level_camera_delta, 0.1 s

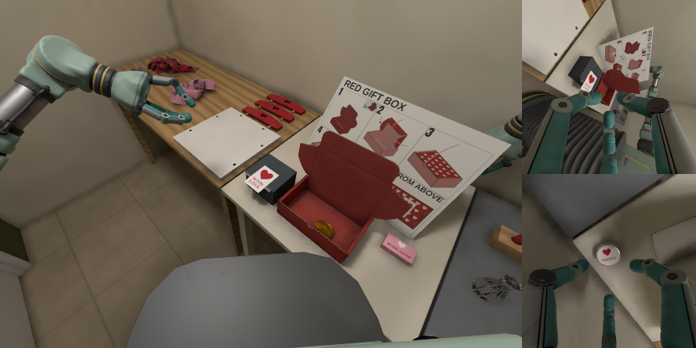R 630 471 432, 0 99 10, -97 -3 25, 68, tips 0 -42 147, 37 21 146, -37 21 147. L -179 285 445, 86 50 9, 38 -76 53, 27, tips 0 22 147, 18 -11 146, -18 -11 146. Base. Camera 560, 0 75 66, 100 0 0

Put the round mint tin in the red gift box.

R503523499498500499501i500500500m500500500 L500500500500500500501i500500500m500500500 B500500500
